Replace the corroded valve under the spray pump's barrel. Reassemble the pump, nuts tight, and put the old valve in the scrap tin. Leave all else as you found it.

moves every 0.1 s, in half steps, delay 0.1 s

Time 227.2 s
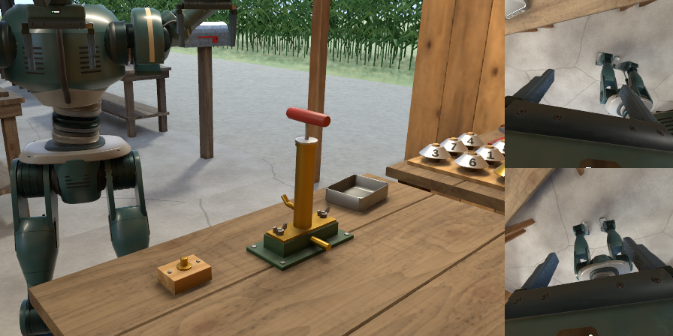C518 R396531518501600500404501471110e328489487 L470521550500600500404500471110e486480623

hold
B501501501
B503505505
B505510510
B508515516
B510520520
B513525524
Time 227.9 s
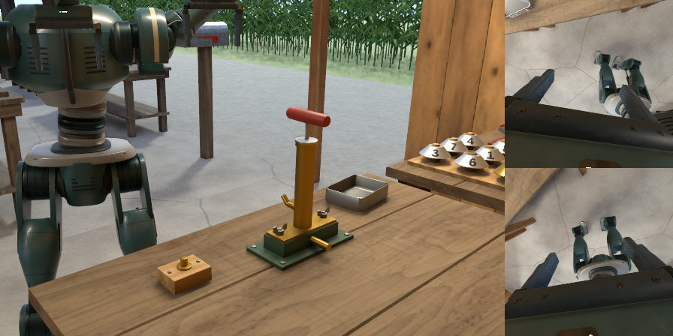C518 R402531517501600500405501468110e334489485 L475521552500600499405500468110e489480625

B515529528
B517532532
B518535535
B518537537
B519539539
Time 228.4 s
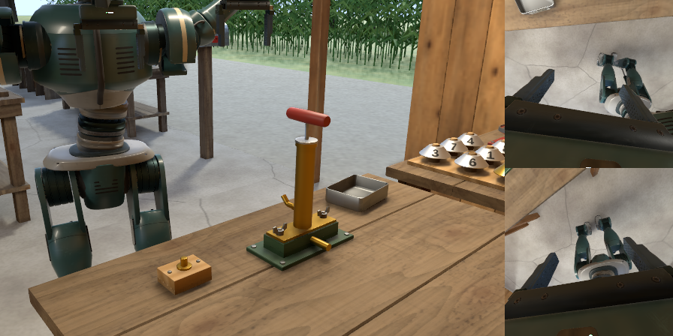C518 R426531518501600500409501459110e362489479 L495521560500600500409500459110e501480634

B520539540
B520539540
B520539539
B519538538
B518536535
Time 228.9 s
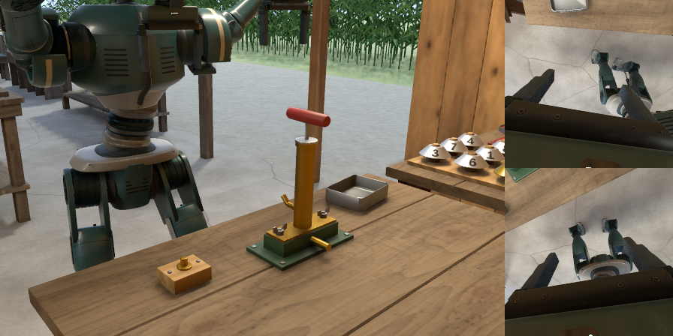C518 R457531523501600500416501446110e400489475 L519521575500600499416500446110e515480649

B517534534
B515530530
B513526527
B511522522
B510517518
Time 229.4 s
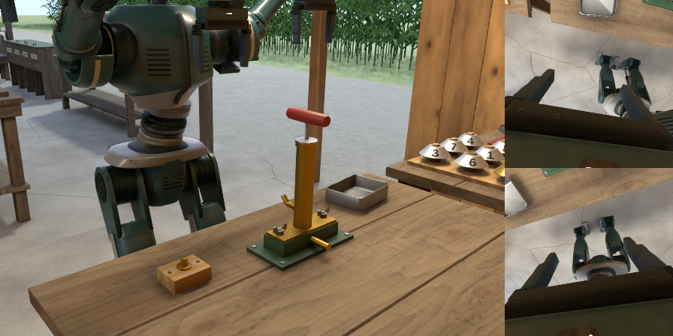C518 R483531531500600500423500437110e431489477 L539521590500600499423500437110e525480663

B507513513
B504507508
hold
hold
hold
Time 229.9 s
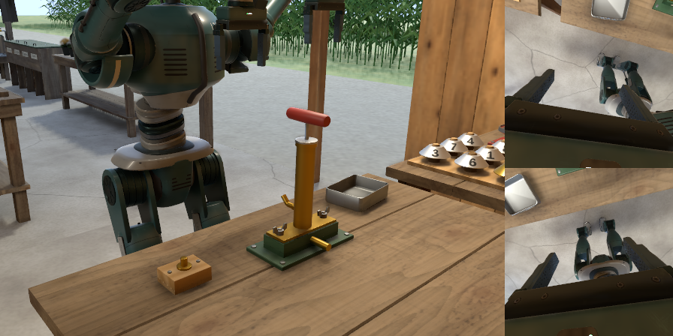C518 R491531535500600500425500433110e442489478 L545521595500600499425500433110e528480668

hold
hold
hold
hold
R500502500 L500502500
R500512500e500512500 L500512500e500512500
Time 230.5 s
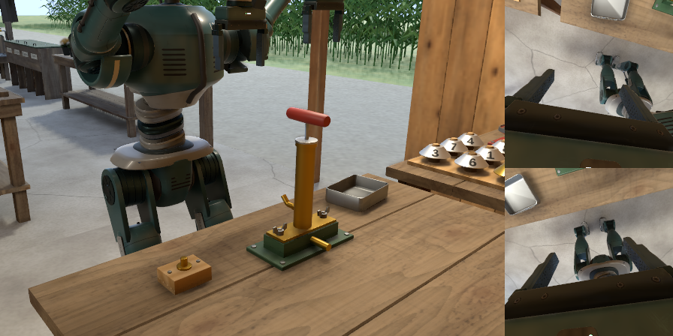C518 R491531534501600500425501433110e442489478 L544521595500600500425500433110e528480667

R500528500e500528500 L500528500e500528500
R500544500e500542500 L500544500e500542500
R500554500e501550498 L500554500e502550501
R500554500e501550498 L500554500e502550501
R500546500e500544500 L500546500e500544500
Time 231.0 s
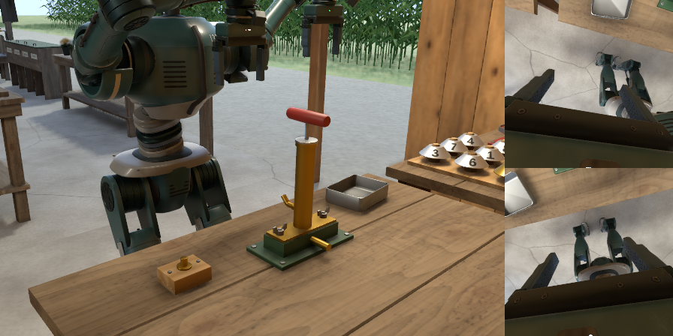C518 R491541534501600500425501433110e442497478 L544531595500600500425500433110e529488668

R500542500e500542500 L500542500e500542500
R500538500e500540500 L500538500e500542500
R500530500e499536502 L500530500e498538499
R500514500e499520502 L500514500e495522497
hold
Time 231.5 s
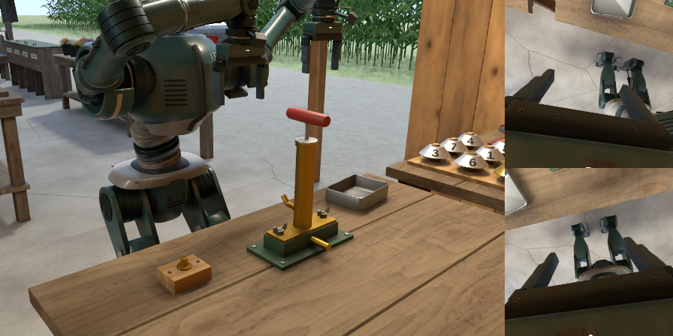C518 R491551534501600500425501433110e442508478 L544541595500600500425500433110e529499668

hold
hold
hold
hold
L504502499498500500500
L512504497494498501500
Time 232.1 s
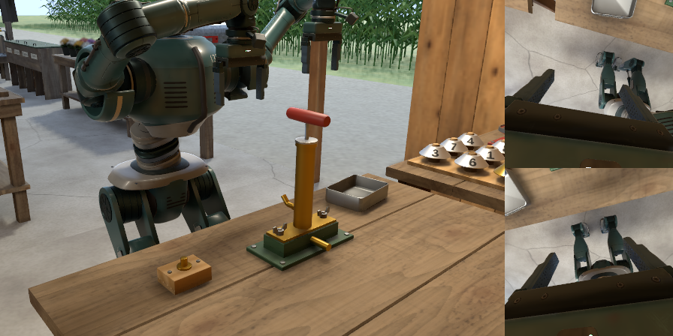C518 R491551534501600500425501433110e442508478 L544541595500600500425500433110e528500667

L521510495486496503500
L531514490481496505500
L540520486477496508500
L550528479473494509500
L554538470469494510500e542582510
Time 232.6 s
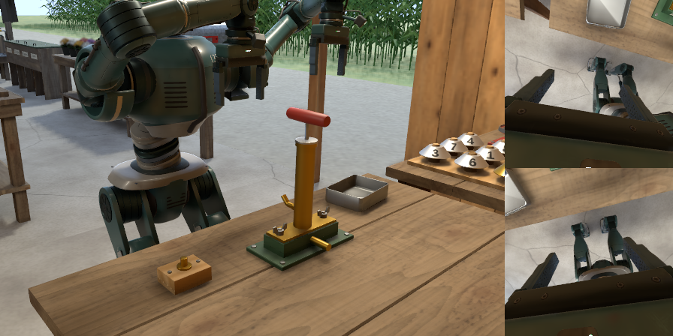C518 R491551534501600500425501433110e442508478 L550543593497599487428488432110e532508670

L555544457468498510500e551594499
L554552443468500510500e556598486
L550556429471502509500e559594471
L540558415475506508500e559586458
L529558402479510505500
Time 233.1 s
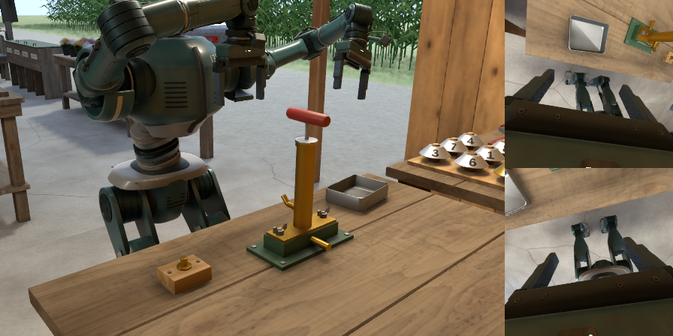C518 R491551535501600500425501433110e442509478 L565555581488591460431463438110e546531669

Re500500500 L518558392480512503500e556570430
L507552389485514500500e552554423
L497542389488516495500e545538418
L488538396492518492500e539526418
L483532407494516491500e530518424
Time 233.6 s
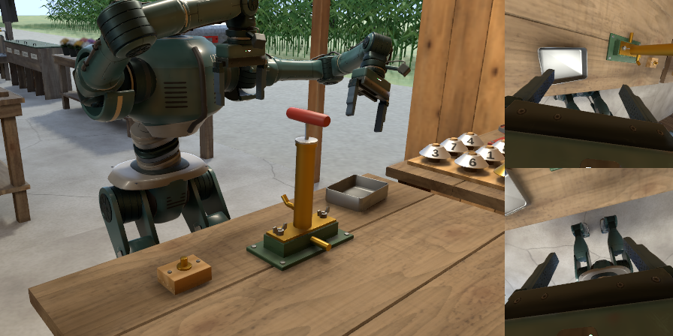C518 R491551534501600500425501433110e442508478 L569569554480584449425453452110e560548650

L482524420496514491500e524508432
L482518437496512491500e517504444
L486512454498510492500e511496464
L491506473499506496500
L497502488
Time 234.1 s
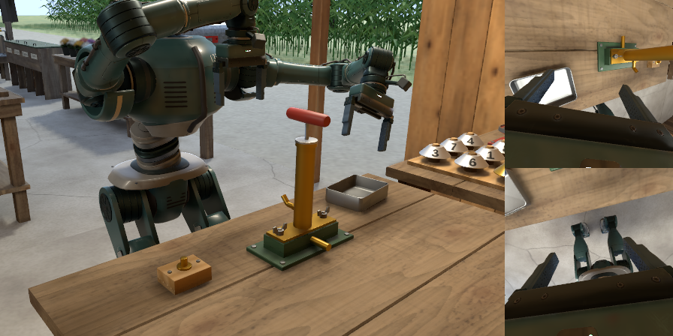C518 R491551534501600500425501433110e442508478 L565576535480583449417458464110e566550634

hold
L500500500
hold
R500500500500500500460 L500500500500500498460
R502504491500498498460 L497502497500502498460
R503510479497494497460 L493504489501504496460
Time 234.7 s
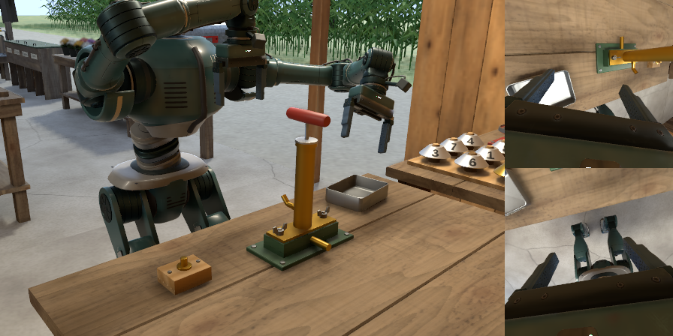C518 R491551534501600500425501433110e442508478 L565576533480583448416458465107e567550633

R508522457496488493460 L485506475499506490460
R514532434493482489460 L480508462500510484460
R519542413492478485465 L474510453501514479468
R522548399489474482500 L470512446500516477500
R523552395489472480500 L468514440500518477500
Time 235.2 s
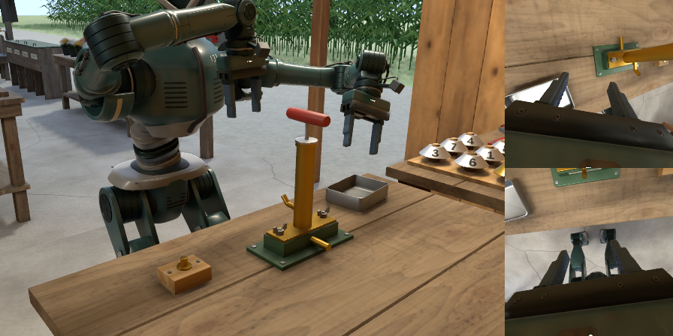C518 R494557521509600497434503425066e436515472 L561577526486585450410468471062e568551625

R523550397487472481500e438546466 L468514440500518477500
R521550398487472483500e437542473 L469514442500518475500
R523548395487472483500 L469512442500518475500
R523550395489472480500 L469516444500516477500
R523550397489472480500 L473518449501514481500
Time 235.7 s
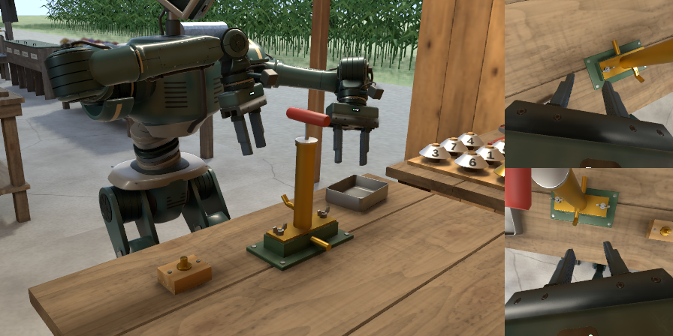C518 R501570494527596491456504410049e420528463 L553581510496588452402489486048e568552608

R523550403489472482500 L479526458500510485500
R525552411490474484500 L485532467499506490500
R528556431490480486500 L489538474
R529562453493486489500 L491542480
R528560480497492495500 L494540483
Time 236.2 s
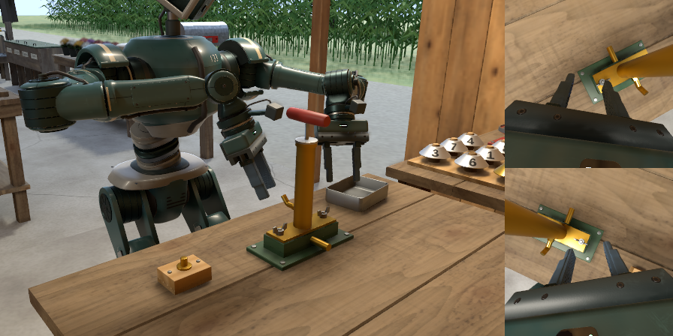C518 R508584470543590491478501403049e410540460 L548588500503588453400500494048e566554596

R526556497 L494536485e496510491
R519540503 L495524489
R513528503 L497516495
L498508499
R502504501
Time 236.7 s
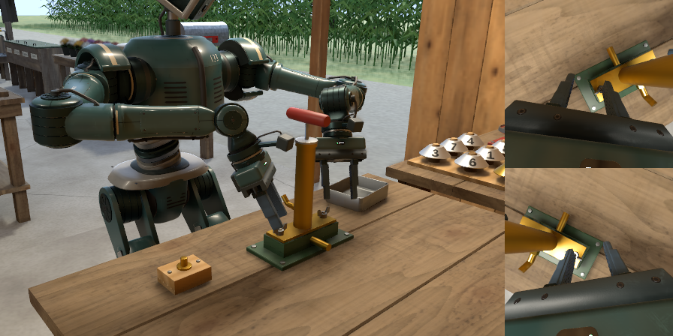C518 R513596468546588491481500402049e414547461 L546596496503588453400500494048e565557594

L500500500
hold
R499500502 L502502500
R483506521 L510516491
R465516542 L522532480
R469526539 L518540483
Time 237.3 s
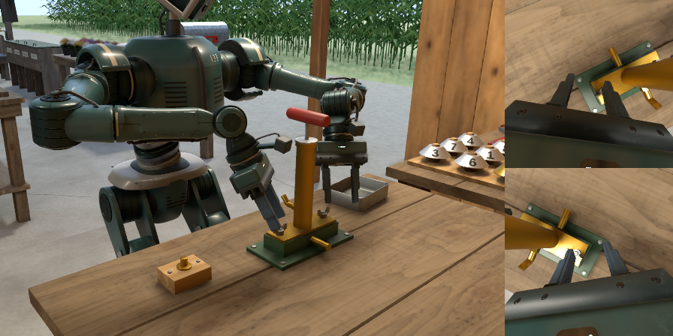C518 R511598471546588491481500402049e413547461 L548599495503588453400500494048e565558593

R486532518 L509536494
R499528502 L502526524
R501520498 L503510551
R495510489 L488502557
R488504476 L468500543
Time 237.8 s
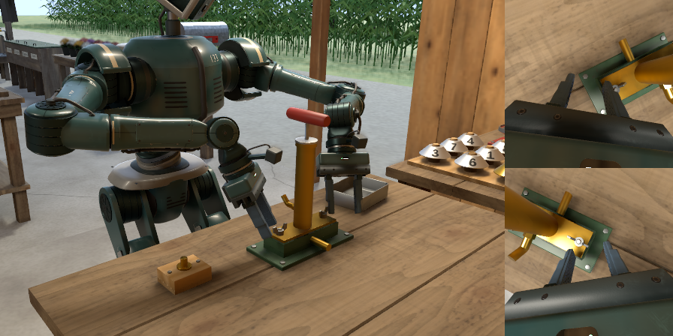C518 R509604474546588491481500402049e410550461 L550605500503588453400500494048e565561597

R496502460 L453498512
R511500454 L450500484
R530500463 L461500462
R545498474e542494502 L485500450e487494450
R552500501 L516498450
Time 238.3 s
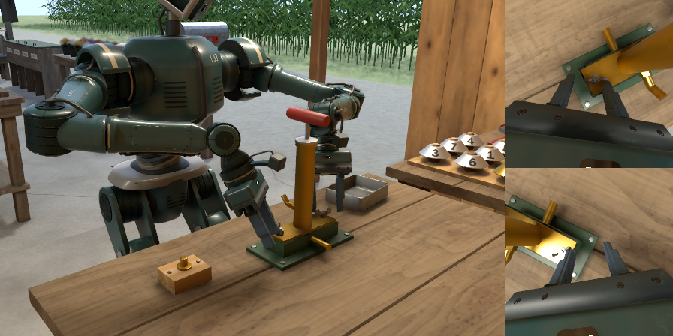C518 R511604465546589492481500402049e410550461 L540605498503588453400500494048e564563596

R547500523 L538500463
R522500544 L549500490
R499498552 L549498514
R475498548 L539500538
R458500536 L520502553
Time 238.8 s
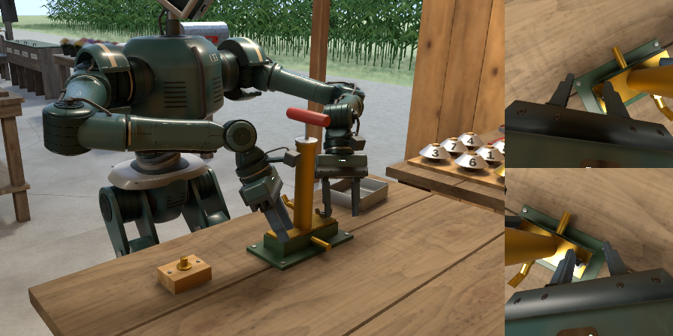C518 R517604472546588491481500402048e418550462 L549605494502588453400500494048e564561592

R446502508 L489502552
R453502477 L464500538
R476502456 L451500510
R501500448 L451500486
R527500454 L460500465
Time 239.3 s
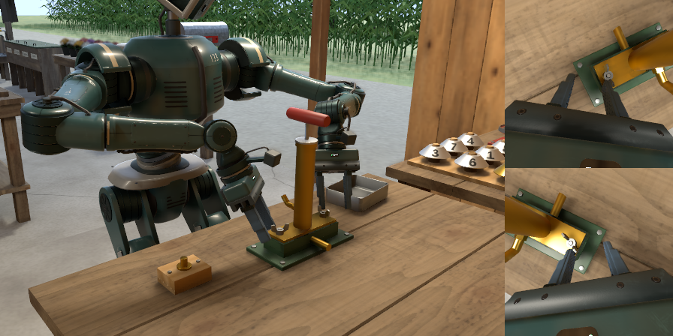C518 R508604470546588492482500402049e409549461 L544605503504588453400501493047e566562600

R546500472 L485500448
R552500503 L516500450
R548498525 L538500463
R524498544 L549498490e505488503
R498498550 L547498515
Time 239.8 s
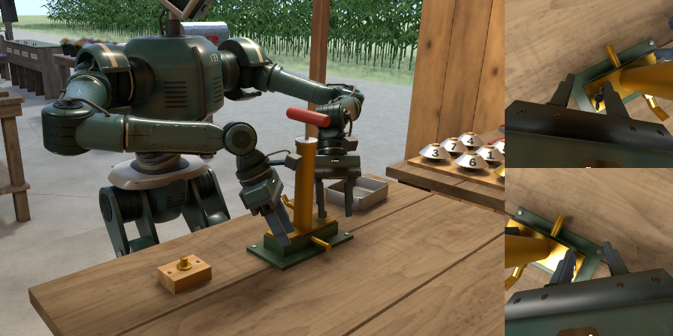C518 R518604468546589491481500402048e417550462 L544605492502588453400500494049e563562590

R475498546 L539498538
R458500538 L520502553
R447502509 L487502553
R453500477 L462500539
R476502456e468490498 L451500510
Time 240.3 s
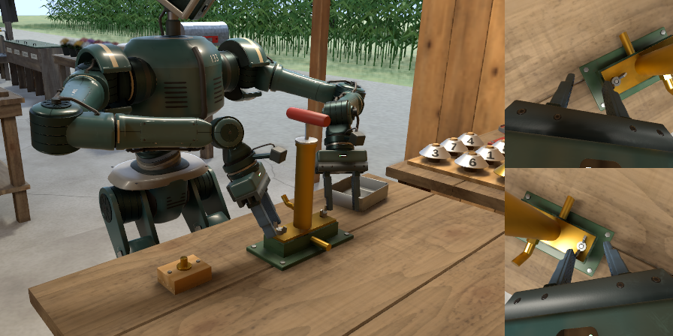C518 R510604474546588491481500402049e412550461 L548605502503588453400500494048e566561600

R501502448 L451500486
R527500454 L462502464
R546498472 L485500448
R552498501 L516498450
R548500525 L538500463
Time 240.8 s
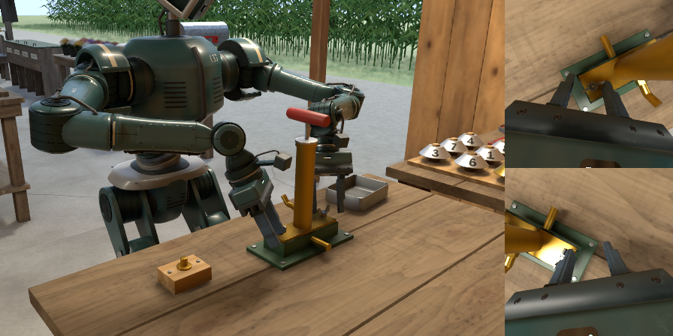C518 R514604464546588491481500402049e412549461 L540605495503588453400500494048e564562593

R524500544 L549500490
R499500552 L547500515
R475500546 L539500538
R458502538 L520502553e515494550
R449504509 L489502552e513490542
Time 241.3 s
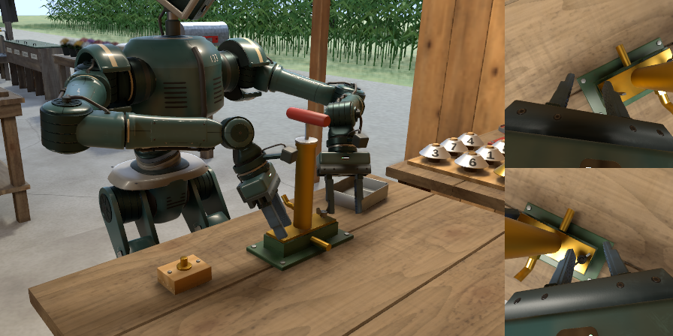C518 R515603473546588491481500402049e417549461 L550604497502588452400499494048e564562595

R453500477 L465500540e506496525
R476500456 L453500510
R501500448 L451502486
R528500456 L462502464
R544500472 L483500451
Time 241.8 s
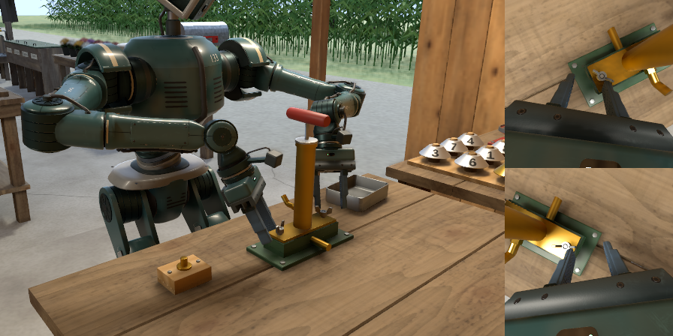C518 R509603466546589491481500402049e409549461 L541604501503588453400500494048e565561598

R552498501 L516498450
R548498525 L538500463
R524498544 L549500490
R498500550 L547498515
R475500546 L537500538
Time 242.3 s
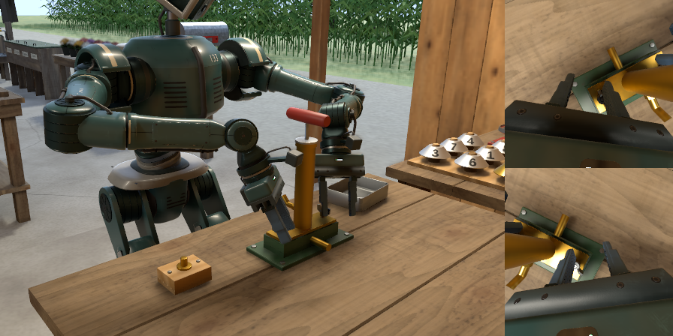C518 R517603469546588490481499402047e418549462 L546604493502588453400500495049e563561591

R458502538 L520502553
R448504507 L489504552
R453502477500500500500 L465500540
R476500456 L458500515
R501500448 L464502497e498496484
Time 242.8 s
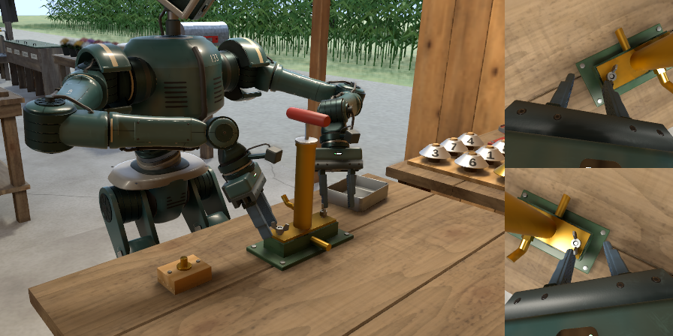C518 R508603472547588491481500402049e410549461 L545604504503588453400500494048e566562601

R527500454 L474502486
R547500474 L481500484
R550500504 L483500492
R544498526e547494505 L481500497
R525500535 L483500492
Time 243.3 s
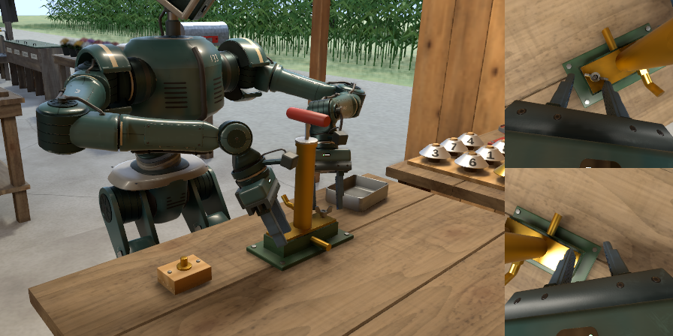C518 R516603466546588491481500402049e415549461 L539604501503588453400500494048e565561597

R510500532 L492500484
R499502527 L498500484
R495500522
R498500517
R501500520
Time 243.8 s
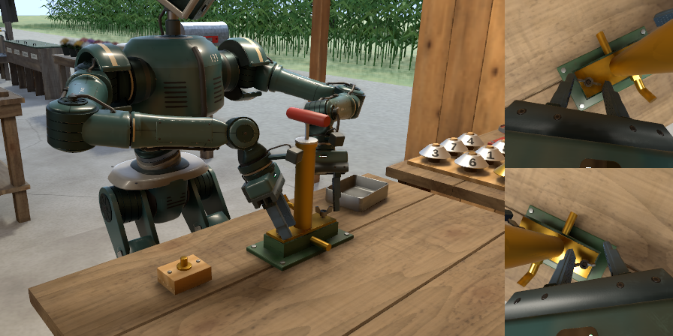C518 R518603473546588491481500402049e419548462 L538604498503588453400500494048e564562593

R488500519
R469500516
R469500508
hold
hold
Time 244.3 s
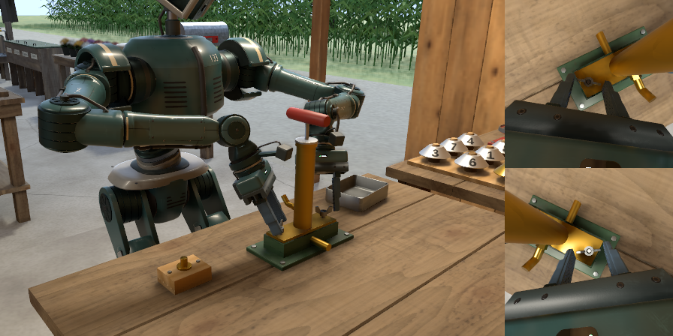C518 R513603477546588491481500402049e416548461 L538604498503588453400500494048e564562593

hold
R500500500500500500485 L500500500500500500485
hold
hold
hold
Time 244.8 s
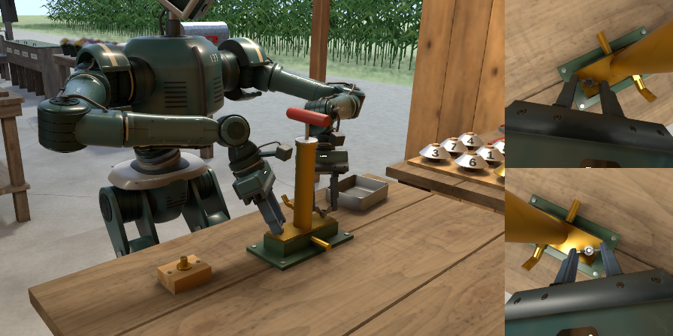C518 R514603477546588491481500402037e416548461 L538604498503588453400500494037e564562593

hold
R500494500 L500496500
R500488500 L500488500
R500482500 L500484500
R500484500 L500484500
R489482505 L497484511
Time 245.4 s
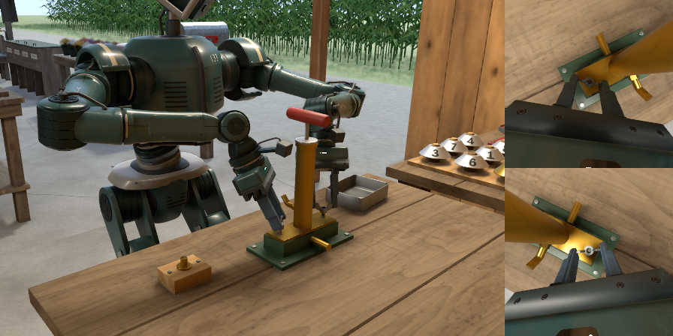C518 R514601477546588491481500402037e416547461 L538602498503588453400500494037e564561593

R476482512500502500500 L492482525500498500500
R454490522500504500500 L486488549500496500500
R434504531500506500500 L480502569500494500500
R425526536500508500500 L477524580500492500500
R425544536502506501500 L477546580502492500500
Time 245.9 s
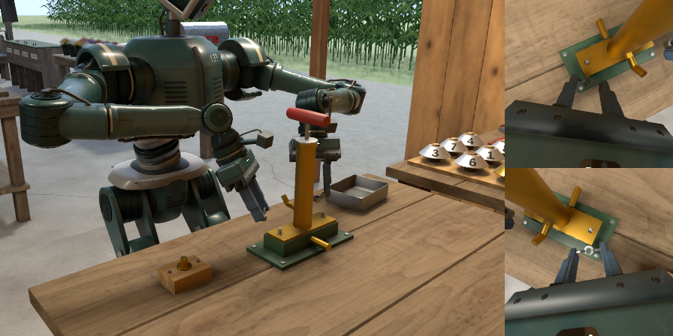C518 R503599482546588489478500403037e409546461 L535600509505588453400500491037e566560600

R440558530502504501500 L481560565
R458564521500504500500 L487564545500498502500
R476556512 L492554525500498502500
R487540505 L497540511
R496524501 L499524502
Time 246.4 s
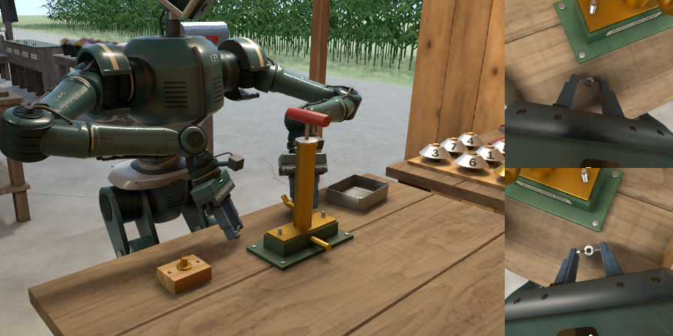C518 R491613487546588488474500403037e399553461 L531614522506588454401500487037e565566612

R500514500 L500514500
R500506502 L500506500
hold
R500500500
hold
R500500500500500500533 L500500500500500500533
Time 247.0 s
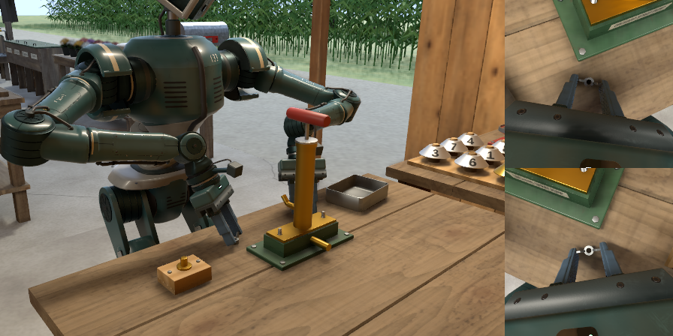C518 R491616487546588488474500403037e398555462 L530617522506588454401500487037e565568612

Le504492501
hold
L500498500
R500498500 L500498500
R500488500 L500488500
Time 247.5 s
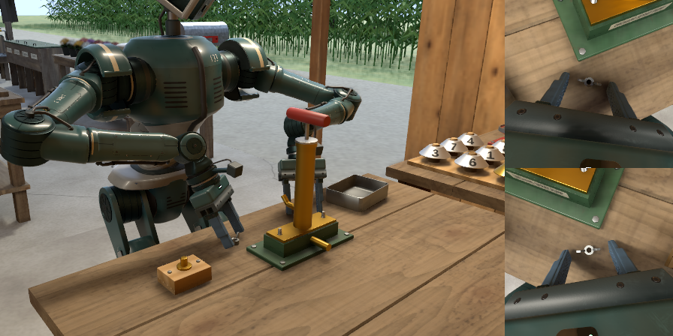C518 R491616487546588488474500403068e398555462 L530617522506588454401500487069e565567612

R500476498 L500476498498500500500
R493462487501504504500 L497456486492500500500
R485450473503506505500e483460498 L493436473485502498500
R468448448505512511500e465460501 L487420448474504496500
R454456425508518515500e458466507 L482412428464506497500
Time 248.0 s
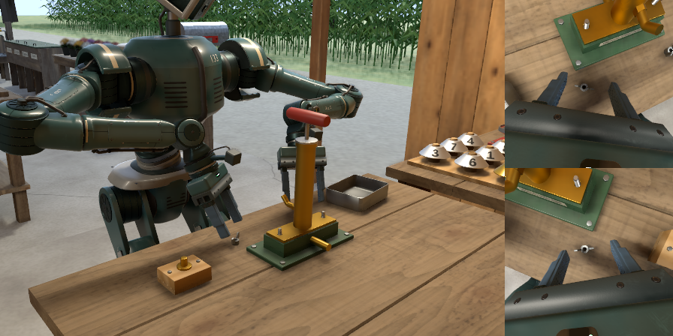C518 R488607484543589488471501404070e396550461 L530606518507585447401500488070e566565611

R441468406509524518500e449472509 L478416413458506498500
R436476397509526520500 L481426408458506498500
R435486399510524522500 L485446411468506498500
R442492410509522520500 L491466418479504497500
R455504431506518515500 L498484428
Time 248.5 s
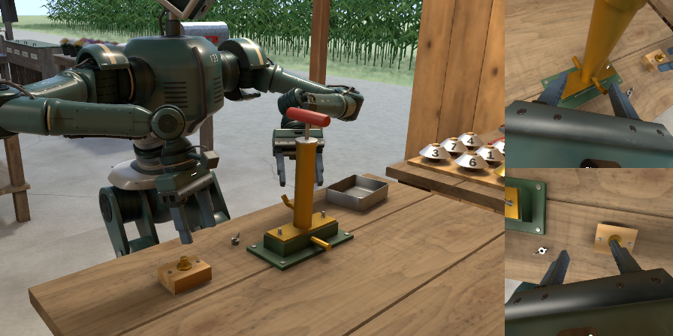C518 R473600459524596488452501412070e385543463 L525588496505564423400500493070e565565601

R470514454502512510500 L501494440
R483518475501506506500 L502500458
R494516491 L501502473
R500510500 L501500487
L501500496
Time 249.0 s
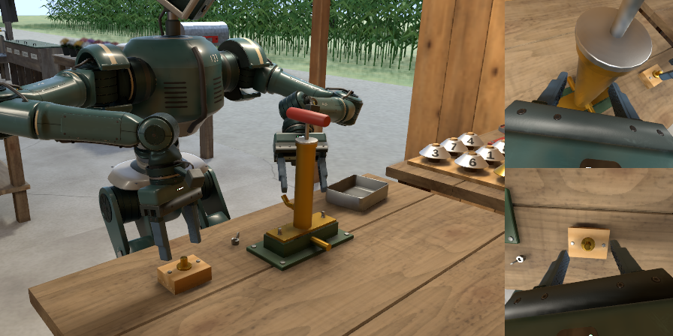C518 R468603450517598489446500416070e383544464 L526587484505562422400500493070e562566590

hold
hold
L500500500500500500460
L500500500500500500460
L500500500500500500460
L500500500500500500466
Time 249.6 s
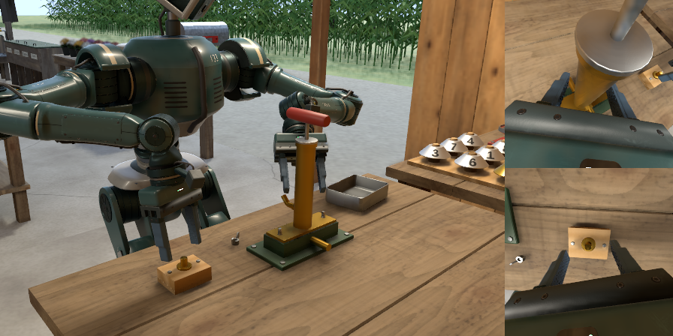C518 R468603450517598489446500416070e384544464 L526587484505562421400500493059e562566590

hold
hold
hold
L498494500
L498488500
L500472502e506480499
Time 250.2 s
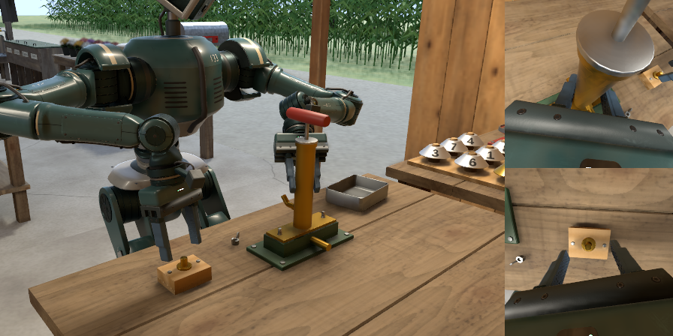C518 R468603450517598489446500416070e384544464 L526587484505562422400500493039e562566590

R500500500 L504452501e507470496
L521446501e512468507
L542452504
L574470506
L595484507
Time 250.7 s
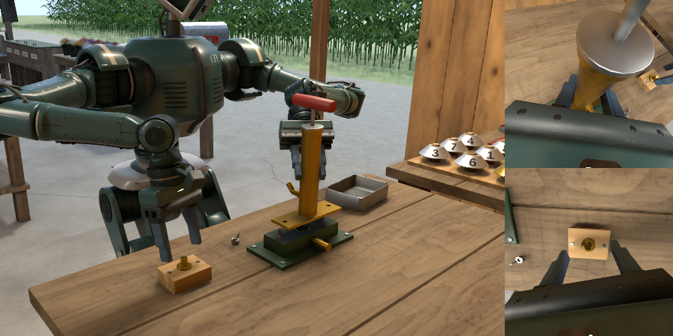C518 R468604450517598489446500416070e384544464 L530579484505562422400500494039e564560591

L612502509
L611508507
L605524506
L588542506
L564558506
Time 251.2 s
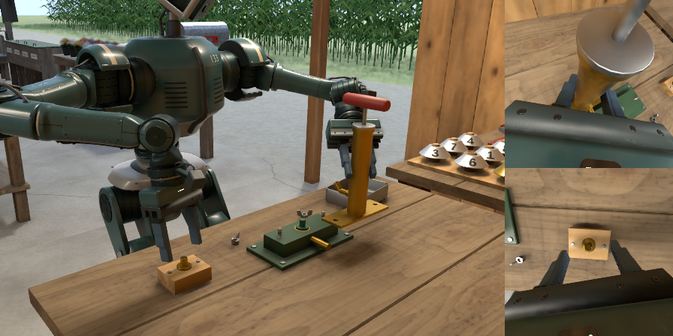C518 R468604450517598489446500416070e384544464 L557580486505562421400500494039e567559602

L540566504e497520513
L517558504e496518507
L505542503e497514503
L499524502e498508499
L498510500
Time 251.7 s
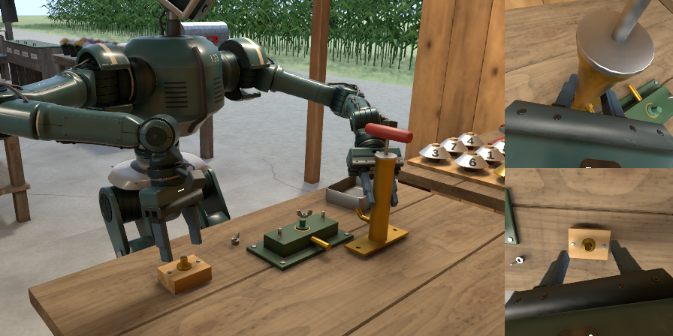C518 R468604450517598489446500416070e384544464 L567596486505562421400500493039e566564605

L499506502
hold
hold
L498508500500500500531
hold
L498506500
